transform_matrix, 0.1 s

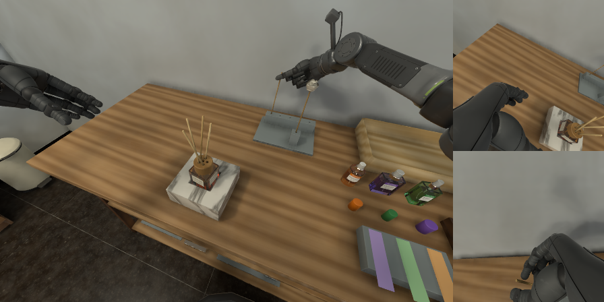R 766 -249 187, 25 81 -53, 81 -48 -35, 9, tips 20 12 124, 20 39 114, 5 34 93, -10 40 66, -21 40 59. L 467 237 269, -13 -75 -64, -92 -15 36, 96, tips 15 12 123, 21 -106 124, 4 -106 125, -13 -107 122, -28 -104 102. Base. Head -4 36. Camera 168 -6 458, 69 -6 -72, -8 -100 1
right matrix: 0.535 0.807 0.250 0.766 0.343 -0.478 0.809 -0.249 0.772 -0.347 -0.532 0.187; gripper: 0.009; thumb: 0.020 0.012 0.124; index: 0.020 0.039 0.114; middle: 0.005 0.034 0.093; ring: -0.010 0.040 0.066; little: -0.021 0.040 0.059
left matrix: 0.367 -0.921 -0.127 0.467 -0.639 -0.151 -0.754 0.237 0.676 0.358 -0.644 0.269; gripper: 0.096; thumb: 0.015 0.012 0.123; index: 0.021 -0.106 0.124; middle: 0.004 -0.106 0.125; ring: -0.013 -0.107 0.122; little: -0.028 -0.104 0.102
base: 0.000 0.000 0.000
head: -0.077 0.632

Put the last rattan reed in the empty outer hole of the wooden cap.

right matrix: 0.535 0.807 0.252 0.766 0.342 -0.479 0.809 -0.250 0.773 -0.346 -0.532 0.187; gripper: 0.006; thumb: 0.020 0.020 0.124; middle: 0.005 0.034 0.094
